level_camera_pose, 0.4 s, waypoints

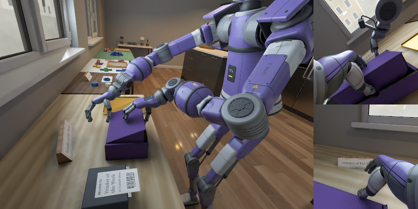R -231 389 607, 4 86 -50, -99 -4 -15, 62, tips 15 9 125, 21 86 126, 4 86 125, -12 87 122. L -60 354 574, -29 95 -5, 94 30 17, 67, tips 16 -4 124, 21 -86 126, 4 -86 125, -13 -81 121. Camera 461, 4 43 90, 100 -10 0
R442597402504586450401496485062t500500500i500500500m500500500r500500500 L485588394471595495594530517067t500500500i500500500m500500500r500500500

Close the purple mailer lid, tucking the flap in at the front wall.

R442597402504586450401496484067t500494500r500500499 L485589393470595495594530517049t497489500i500504500m500503500r500502500
